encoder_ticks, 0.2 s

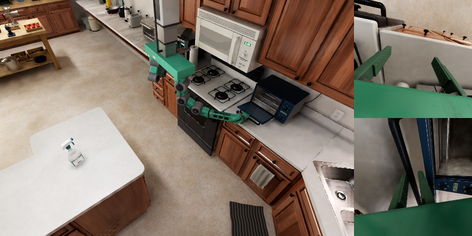R joints 56 5 45 46 78 -78 43, 519 -667 33, 88 6 -47, 47 3 88, 24. L joints 32 -32 96 54 106 164 74, 360 463 113, 0 0 -100, 0 100 0, 104. Torso joints 395. Base. Camera -794 -1382 1394, 38 58 -72, 84 -54 0
2680,2105,2559,2570,2937,1156,2537,24,2414,1679,3143,2667,3253,3912,2887,104,395,0,0,2048

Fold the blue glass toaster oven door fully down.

2708,2058,2602,2611,2957,1101,2573,24,2413,1680,3142,2668,3253,3911,2888,104,395,0,0,2048
